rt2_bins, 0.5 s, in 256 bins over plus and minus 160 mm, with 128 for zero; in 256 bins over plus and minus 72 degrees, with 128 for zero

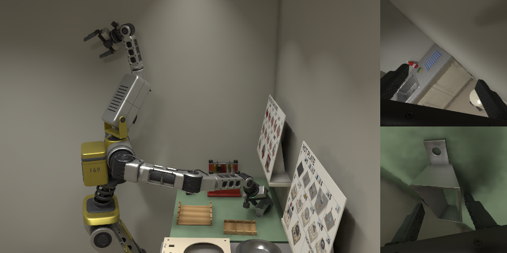R 711 -223 891, 59 23 -77, -69 64 -34, 66. L -21 277 1624, -78 47 -42, 59 31 -75, 110. Base. Camera -58 -1789 1806, 24 93 -29, 97 -25 -1

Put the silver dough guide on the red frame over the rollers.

0 128 128 128 128 128 128 194 128 128 128 128 128 128 0 128 128 128
